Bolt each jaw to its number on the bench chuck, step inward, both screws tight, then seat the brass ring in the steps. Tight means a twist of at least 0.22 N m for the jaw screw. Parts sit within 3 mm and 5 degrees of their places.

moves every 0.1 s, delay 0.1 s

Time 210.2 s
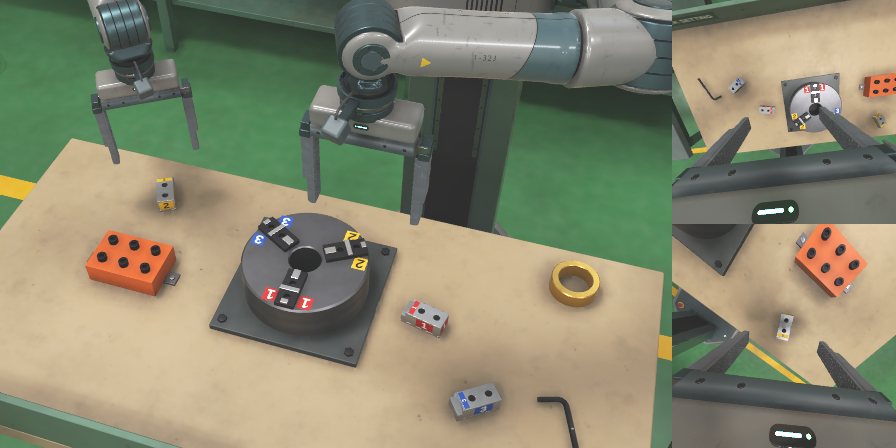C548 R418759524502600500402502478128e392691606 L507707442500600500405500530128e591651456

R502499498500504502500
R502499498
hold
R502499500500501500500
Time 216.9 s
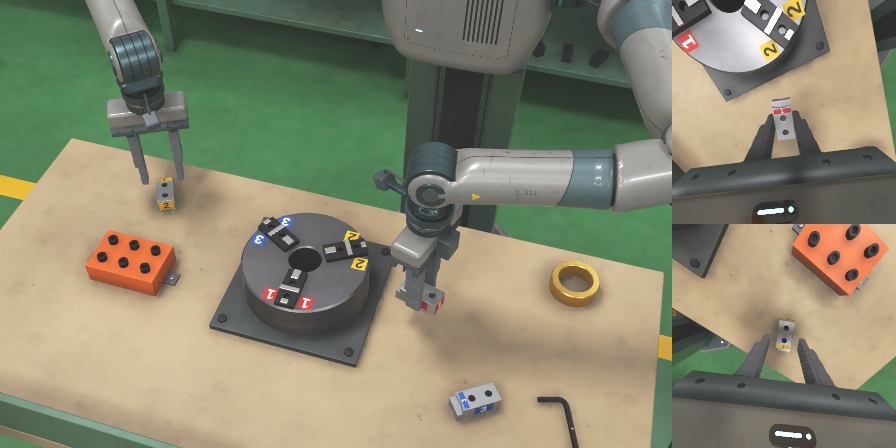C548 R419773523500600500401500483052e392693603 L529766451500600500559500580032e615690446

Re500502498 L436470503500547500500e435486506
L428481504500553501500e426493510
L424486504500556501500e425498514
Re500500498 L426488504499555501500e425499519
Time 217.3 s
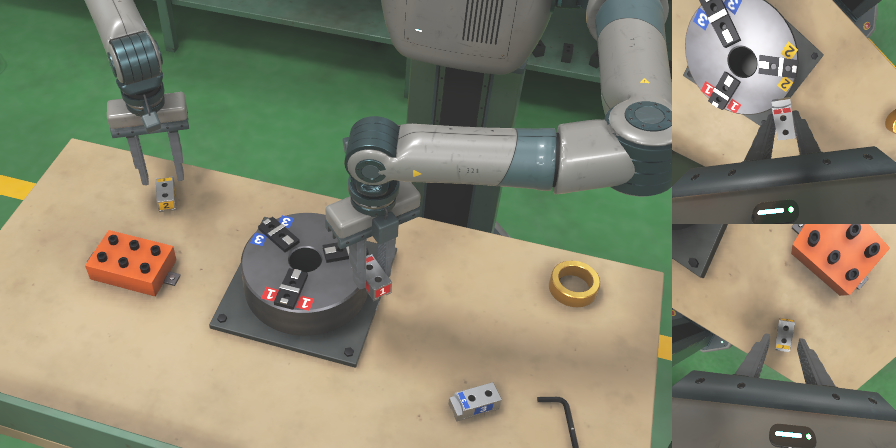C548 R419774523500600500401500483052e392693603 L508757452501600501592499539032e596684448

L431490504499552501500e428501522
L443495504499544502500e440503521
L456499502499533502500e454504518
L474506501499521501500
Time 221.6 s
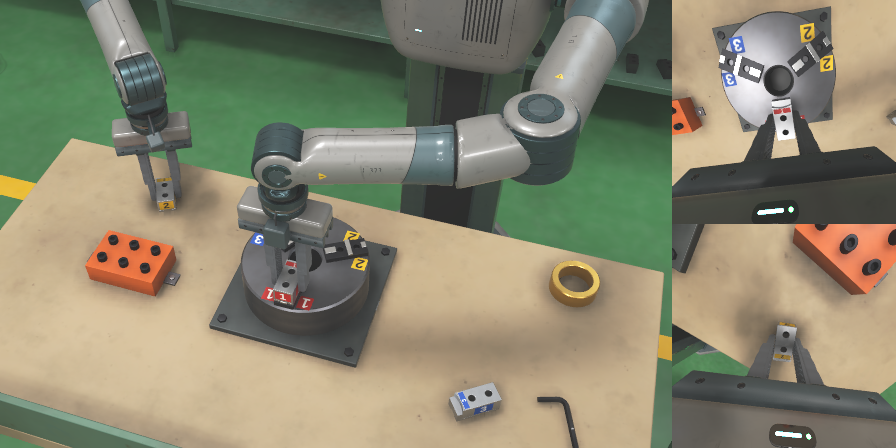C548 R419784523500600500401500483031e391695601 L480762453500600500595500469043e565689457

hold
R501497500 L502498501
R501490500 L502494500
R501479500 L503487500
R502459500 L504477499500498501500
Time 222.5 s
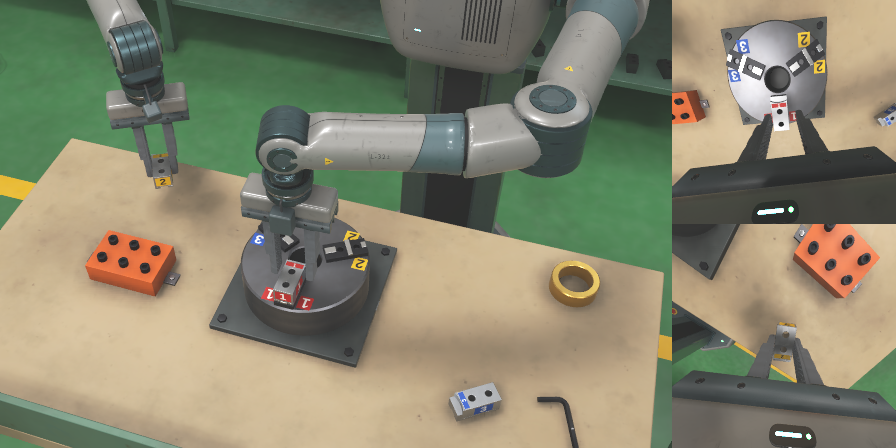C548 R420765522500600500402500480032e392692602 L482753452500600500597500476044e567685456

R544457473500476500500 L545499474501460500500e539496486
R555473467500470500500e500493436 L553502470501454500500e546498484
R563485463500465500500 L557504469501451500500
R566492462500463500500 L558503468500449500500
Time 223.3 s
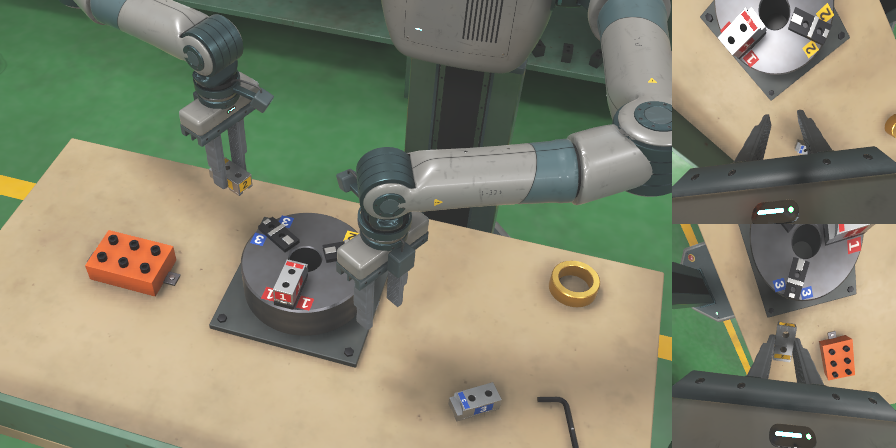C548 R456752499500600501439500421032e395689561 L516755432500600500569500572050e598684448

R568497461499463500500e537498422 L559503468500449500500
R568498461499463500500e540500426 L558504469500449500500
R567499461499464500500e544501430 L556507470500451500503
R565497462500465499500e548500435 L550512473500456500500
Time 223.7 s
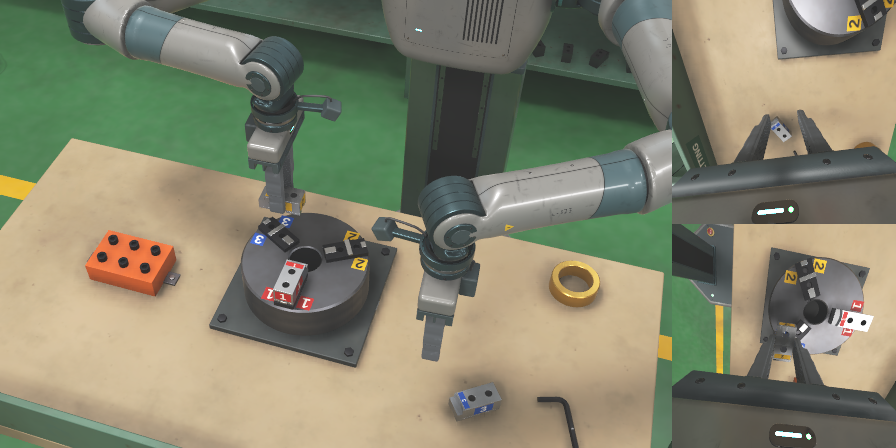C548 R478752486500600500477500403032e406688535 L535756421500600500517500599051e615684447

R560499466500467499500e546501444 L542522478500464500500
R549505473499473500500 L530534485500474499500
R536511480499480500500 L520539490500483499500
R521516488499488500500 L510536496500490499500
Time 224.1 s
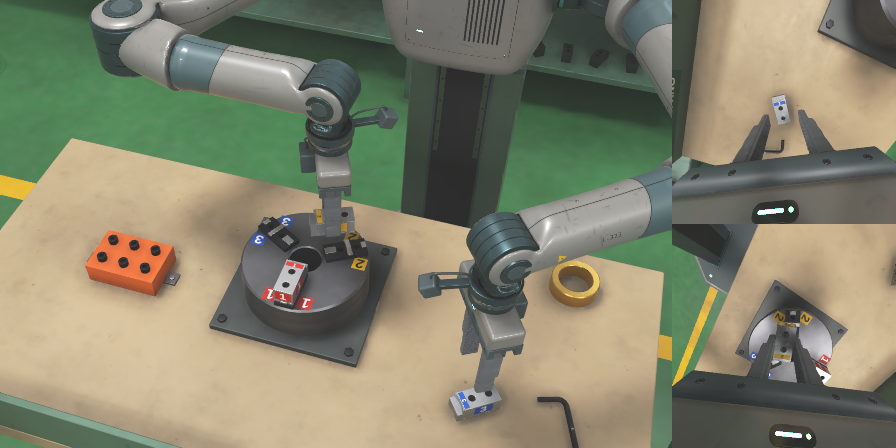C548 R497753474499600501513501401032e421688515 L548764413500600500477500597053e626687447

R510518495 L505527499
R503512499 L501515501
L500506501
R500500501
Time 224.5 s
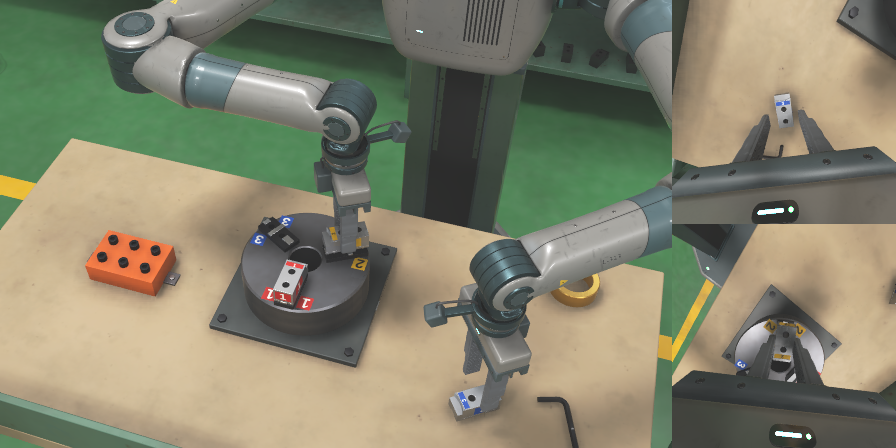C548 R501758472500600500521500402032e426692511 L550773412500600501471500596053e627693447

hold
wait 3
R500498502 L500499502
R499498502 L499499502
hold
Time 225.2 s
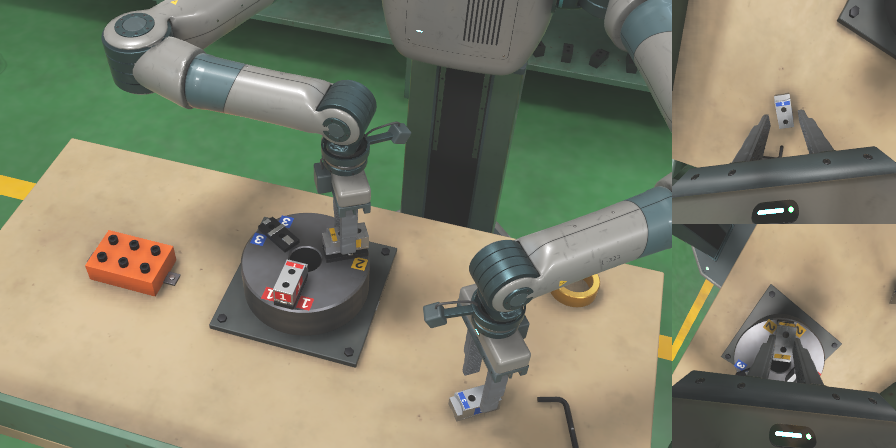C548 R501759472500600500521500402032e426692511 L550773412500600500471500596053e627693447

hold
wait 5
R500501502
R500504502500499500500
R500507502
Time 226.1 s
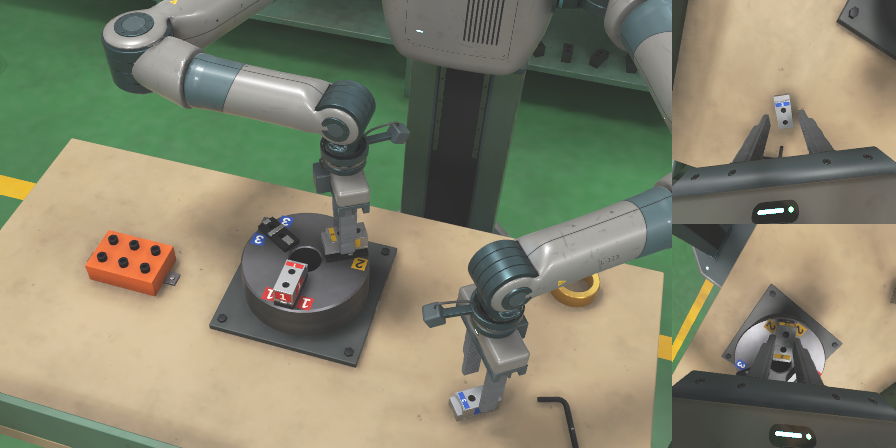C548 R501759472500600500521500402032e426693511 L550773412500600500471500596053e626693447

R500507501
R500506501
R500504501
hold
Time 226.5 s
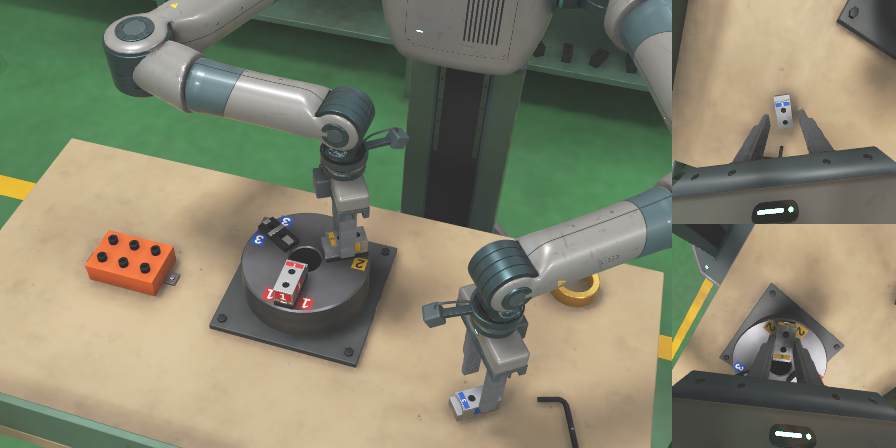C548 R501762472500600500522500402032e425694511 L550773412500600500471500596053e626693447

hold
hold
L500504501
L500510501
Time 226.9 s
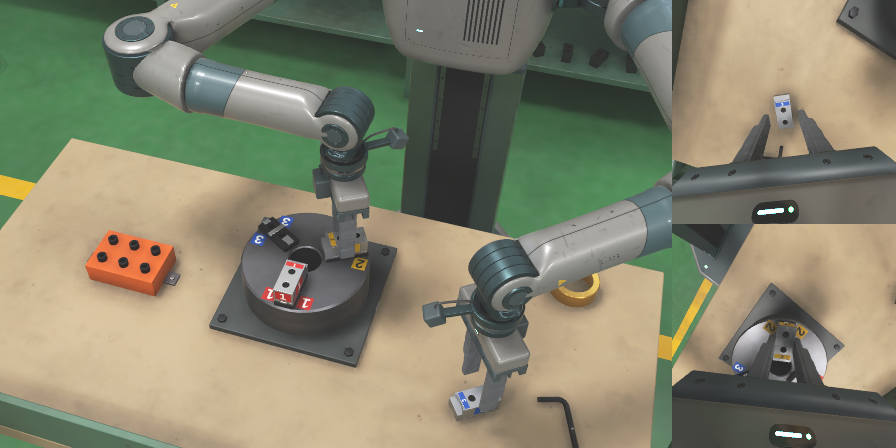C548 R501762472500600500522500402032e425695511 L550773413500600500471500596053e626693447

L500519501
L499524501
L499523501
L499519501
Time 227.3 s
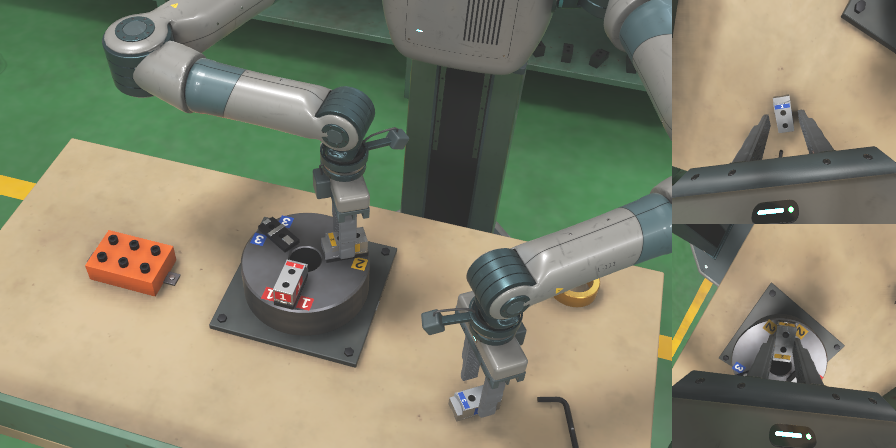C548 R501762472500600500522500402032e425695511 L550779413501600501471500596053e626697447

L500511501e496505500
L501505501
hold
hold
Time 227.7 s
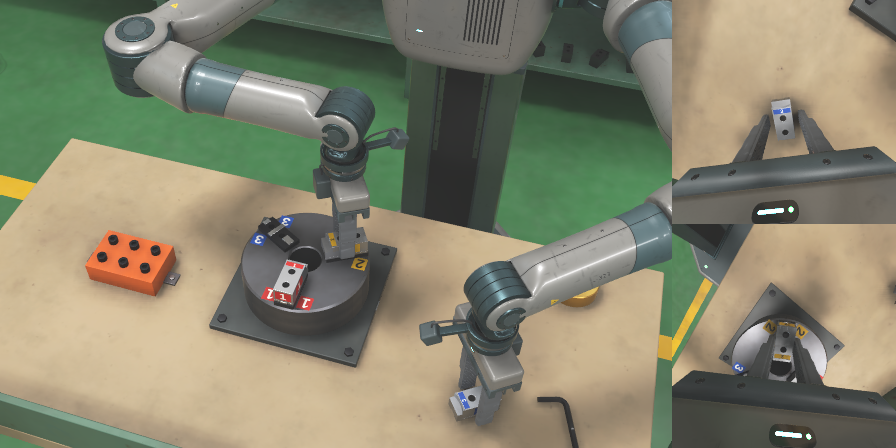C548 R501762472500600500522500402032e425695511 L550784413501600501471500596053e625699448

hold
R500498501500500500500
hold
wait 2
R500499501500500500512 L500499501499500500460
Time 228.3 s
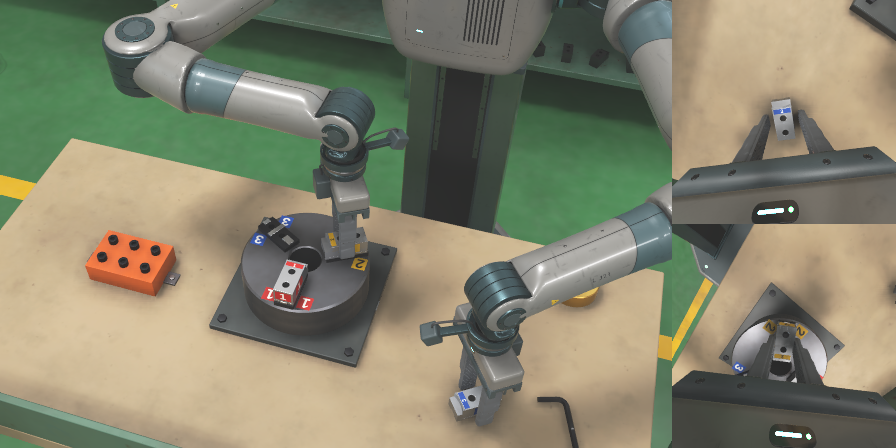C548 R501762472500600500522500402032e425695511 L550784413500600500471500596053e625699448

L500499501499500500460
L500499501500500500460
L500499501500500500490
L500498501500500501490
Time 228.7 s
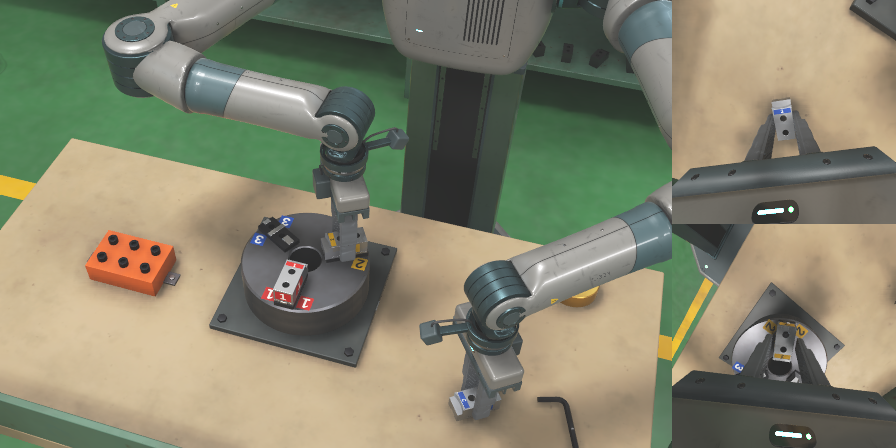C548 R501762472500600500522500402044e425694511 L550784413501600500471500596032e625699448

R500497501 L500492501500500500490
R500492502 L500482501
R499482502 L499463501500499500500
R498472503 L498444503
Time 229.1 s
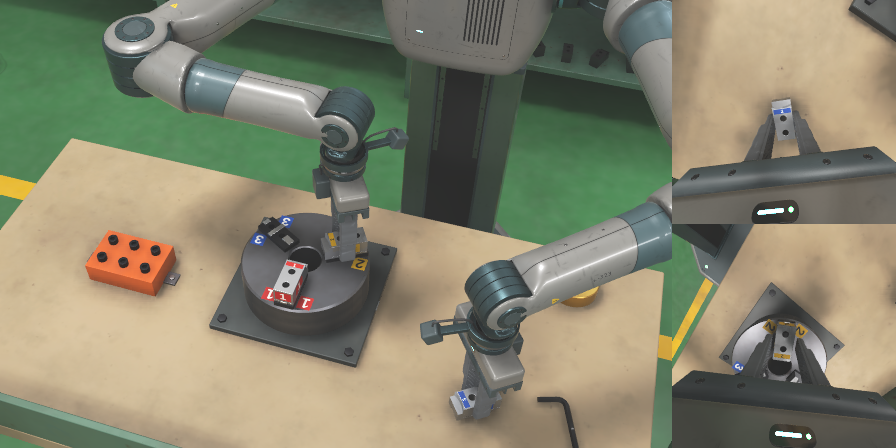C548 R500761472500600500522500402044e425694511 L550783413500600500471500596032e626698448

R491471504e500489500 L493431509500494500500e498465499
R482475506e488487512 L486429515500489500500e491462499
R468482509 L473440525500480500500e482467499
R455487511500500499500 L461454535500472500500e473474499
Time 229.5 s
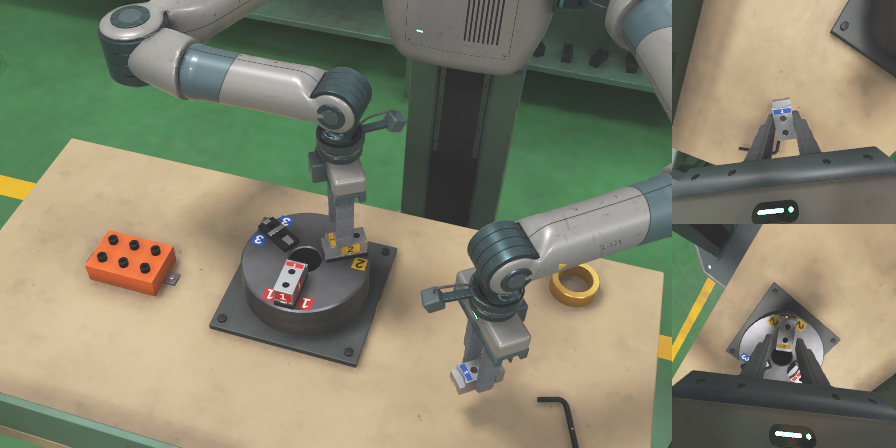C548 R498753473499600500522500402044e424690513 L548763414500600500465500594032e626688447

R445491513 L451471544500464500500
R440492514 L445484550500459500500
R439491514 L442493553500456500500
R440491515 L442497555500455500500e447494502
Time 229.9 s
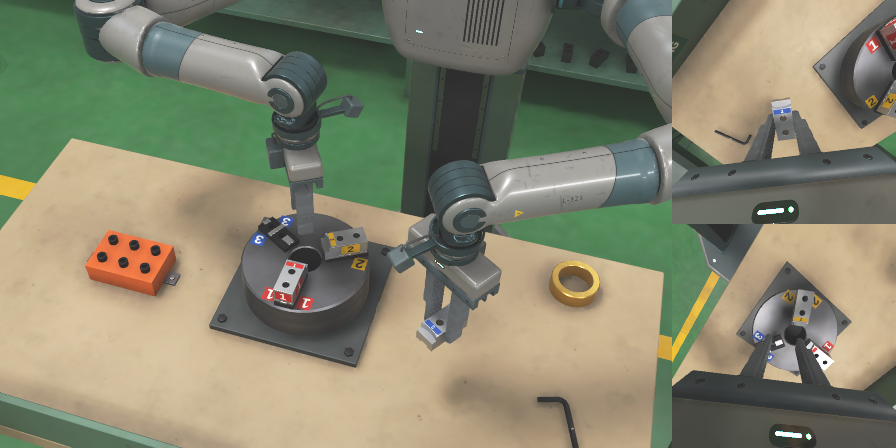C548 R482749476500600500522500402044e412688525 L533752427500600500434500575032e616680447

R440491515 L442498555500454500500e444496504
R439492515 L442498555500454501500e441494507
R439492514 L441498555500454501500e440496510
R439492514 L441498555500454501500e440497513
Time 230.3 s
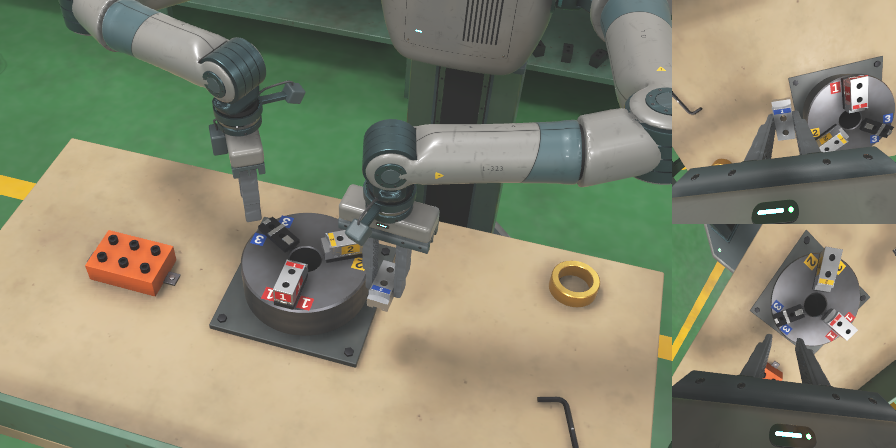C548 R461747481501600500522500402044e402687542 L513751445501600500405501532032e598678448

R440491514 L442498554500454501500e437496517
R441491514 L442498554500454501500e438497520
R441491515 L444498553500455501500e437496524
R441491514 L446498552500457501500e441498526
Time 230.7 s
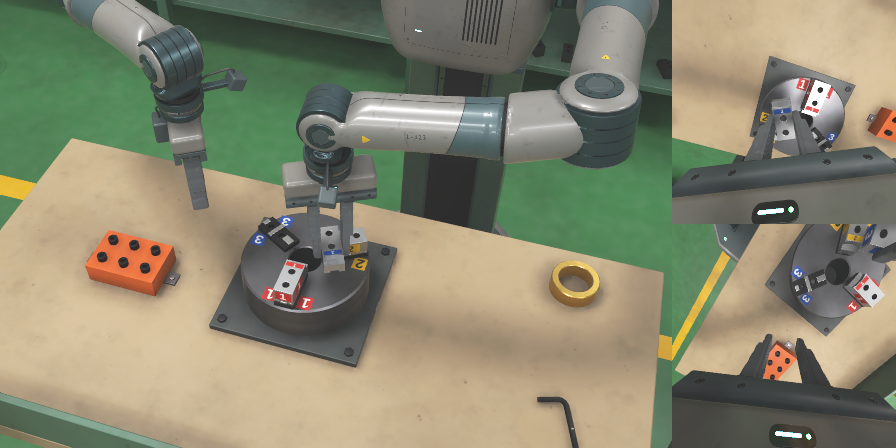C548 R440744485501600500522500402044e396687557 L493752463501600500402501479032e577676453

R443491514 L454503544500464501500e449500525
R448492512 L465508534500472501500
R460493510 L479515521500482501500
R473495507 L490518511500490501500
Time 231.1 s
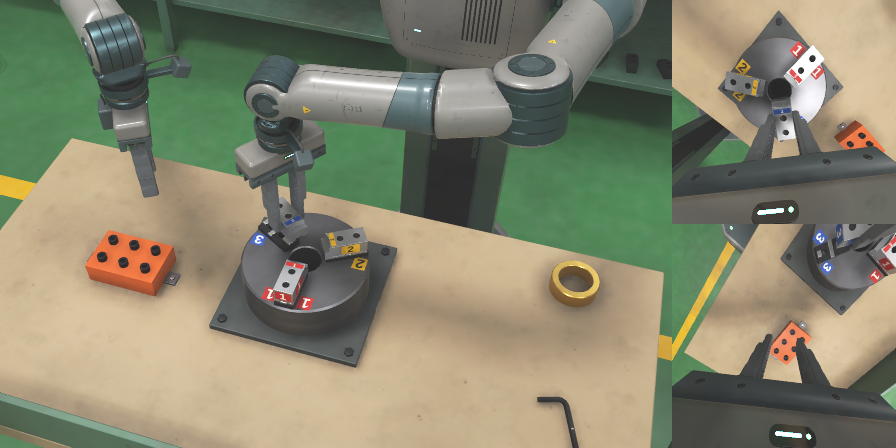C548 R421742490501600500522500402044e393687569 L476753478501600500420500440032e560676461

R486496504 L497515505
hold
L501502501
R500499501
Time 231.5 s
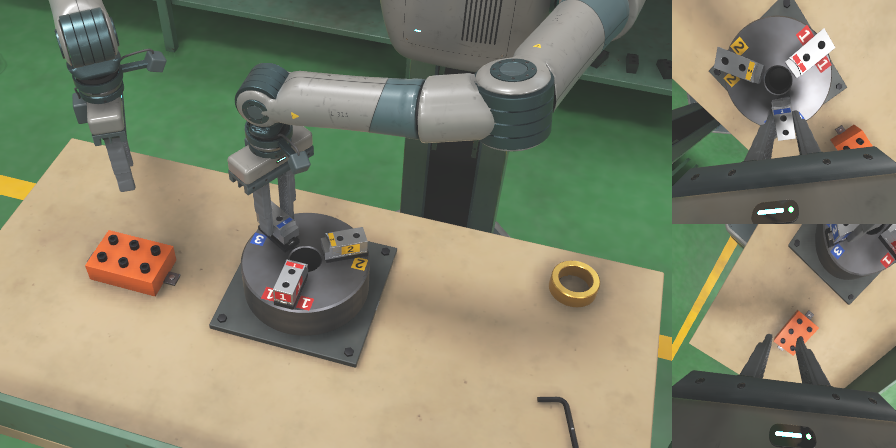C548 R413741491501600500522500402044e392687573 L474759481500600500426500433032e556679463

hold
R501499501
hold
hold
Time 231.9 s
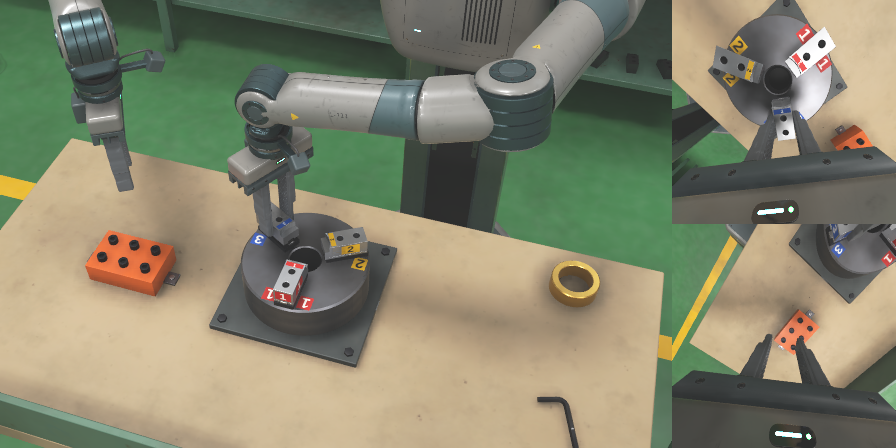C548 R413741491500600500522500402044e392687573 L473759481500600500426500433032e556679463

R503498501 L503497500
R504498500
L503497500
hold
hold
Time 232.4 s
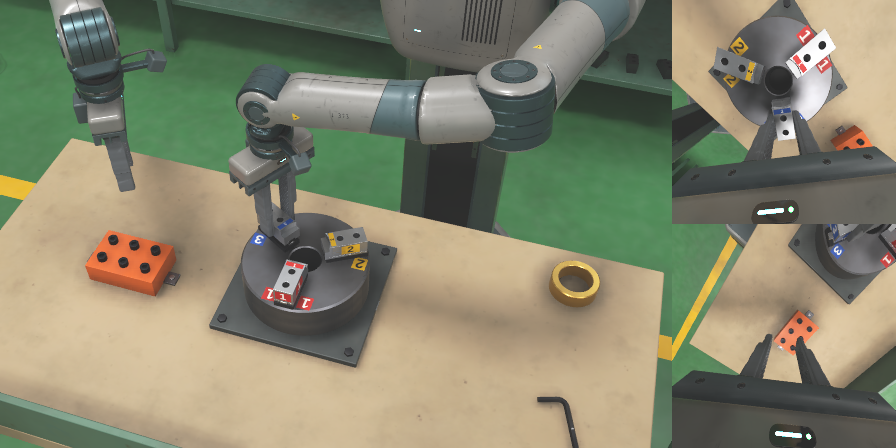C548 R414741491500600500522500402044e392687572 L474759481500600500426500433032e557679463

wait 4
L502501501
L502504502
L502506502
L501506502
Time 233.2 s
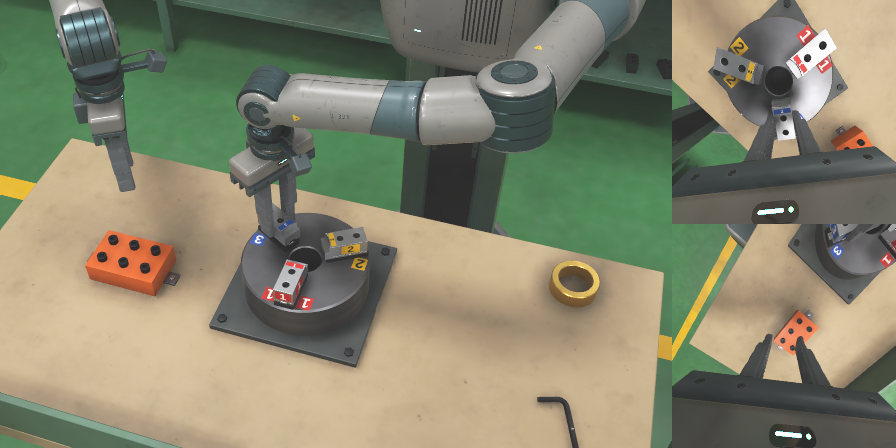C548 R414741491500600500522500402044e392687572 L474760481500600500426500433032e557680463

L501505501
L501504501
hold
L502501501
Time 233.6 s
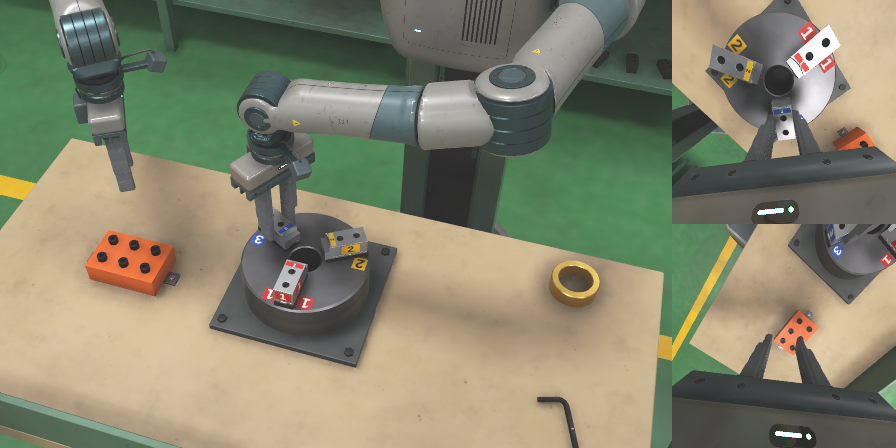C548 R414741491500600500522500402044e392687572 L474762481500600500426500433032e556681463

hold
hold
L501498501
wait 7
L502499501500500500512
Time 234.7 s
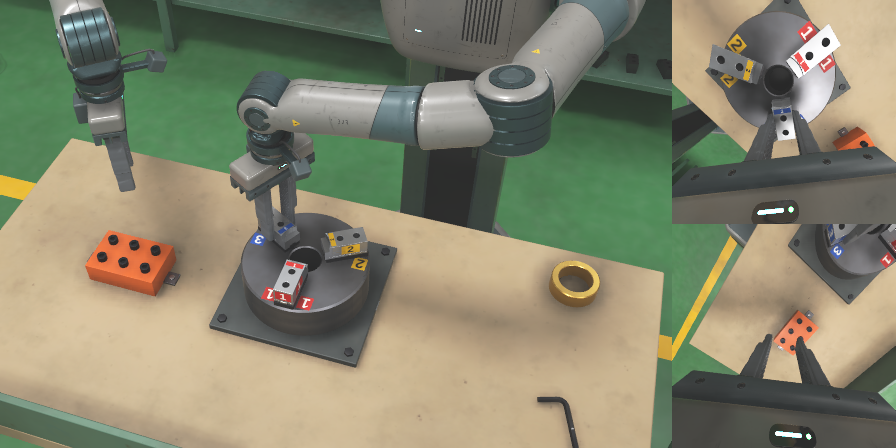C548 R414741491500600500522500402044e392687572 L474762481500600500426500433032e556681463

hold
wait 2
L501498500
L501491500
R502500500 L502483500
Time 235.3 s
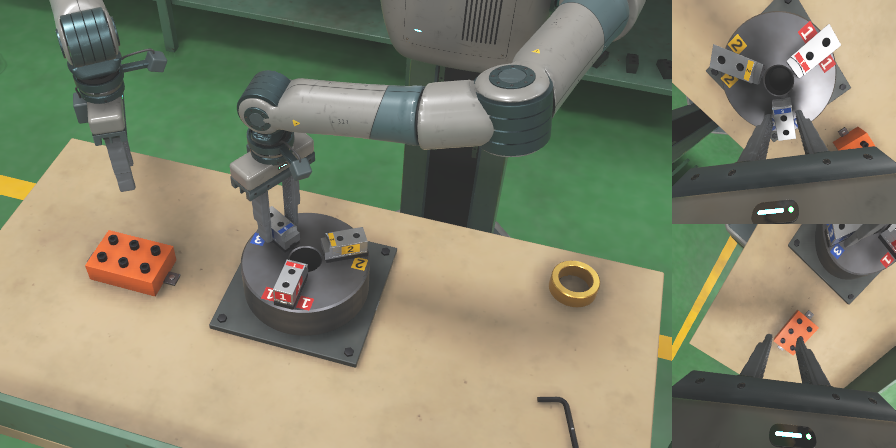C548 R414741491500600500522500402044e392687572 L474762481500600500426500433044e556681463

R502501500500498500500 L506474498
R503503500500497500500 L513470493500502500500
R503504499500496500500 L527477483500505500500
R504506498500495500497 L540487474500508500500
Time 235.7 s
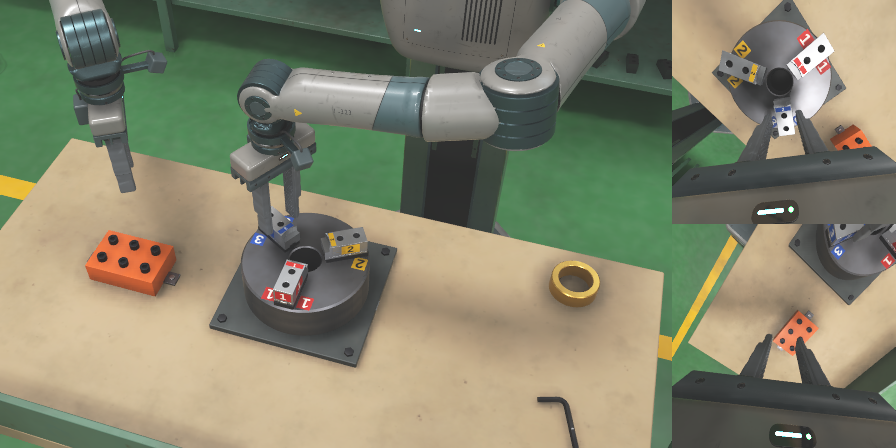C548 R414741491500600500523500403044e392687572 L475755480500600500425500433044e558678462

R504508497500494501500 L554496464500509500500e551498476
R505509496500493501497 L562500458500511500500e560501475
R505511496500492500500 L566502456500512500500e564502477
R505513496500491500500 L567502456500512500500e564503481
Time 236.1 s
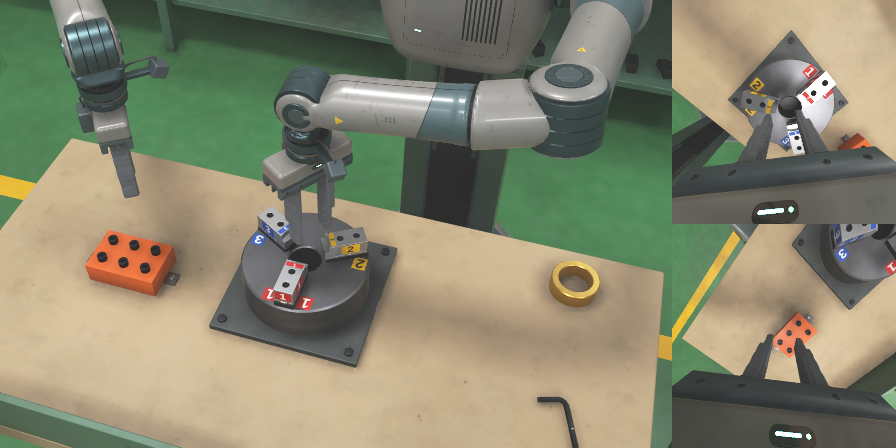C548 R415744490500600500529500404040e392688571 L490752469500600500419499441044e574676454

R505515496499490500500 L567502456500512499500e566505484
R506516495499489500496 L567502455500512499500e565505488
R507517494500488500500 L567502455500512499500e564505492
R507518493500488500500 L568503454500512499500e562507495
